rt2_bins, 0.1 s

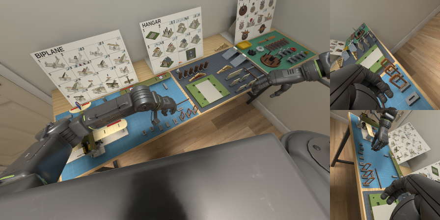R 301 -450 1045, -1 0 -100, 50 87 -1, 50, tips 13 8 104, 20 70 105, 5 70 105, -8 34 55, -18 33 50. L 359 -87 919, 0 0 -100, -27 96 0, 14, tips 13 -26 105, 20 -52 106, 5 -53 105, -8 -34 56, -18 -33 50. Base. Head -12 62. Camera 115 -16 1423, 46 -10 -88, -22 -98 0

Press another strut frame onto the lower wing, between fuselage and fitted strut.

0 128 128 128 128 128 128 96 128 128 128 128 128 128 128 128 128 128 128 128 128 128 128 129 115 127 128 130 128 210 128 128 128 128 128 128 128 128 128 128 128 128 128 128 128 128 128 128 128 128
